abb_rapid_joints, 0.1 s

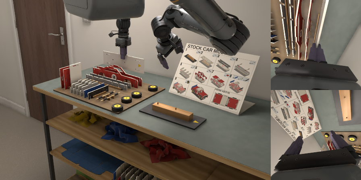R joints 51 8 -84 107 -62 -71 56, 390 136 272, 56 33 -76, -79 -6 -61, 94. L joints 66 68 -103 54 -57 12 14, 397 665 152, -1 0 -100, 92 40 -1, 4. Torso joints 750. Base. Camera -360 -893 610, 44 82 -37, 88 -47 0
T_ROB_R: MoveAbsJ [51.4,7.5,-83.5,106.6,-61.6,-70.8,55.7], vmax, fine, tool0;
T_ROB_R: g_MoveTo 94.0;
T_ROB_L: MoveAbsJ [66.4,68.1,-102.6,54.2,-56.6,11.9,14.2], vmax, fine, tool0;
T_ROB_L: g_MoveTo 4.3;
Set_torso [750.3];
Set_base [0.0,0.0,0.0];

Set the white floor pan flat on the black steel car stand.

T_ROB_R: MoveAbsJ [51.1,6.2,-85.6,109.1,-64.6,-70.6,53.3], vmax, fine, tool0;
T_ROB_L: MoveAbsJ [74.8,73.0,-104.7,62.7,-63.7,10.2,17.2], vmax, fine, tool0;
T_ROB_L: g_MoveTo 0.5;
Set_base [-0.1,0.2,0.0];
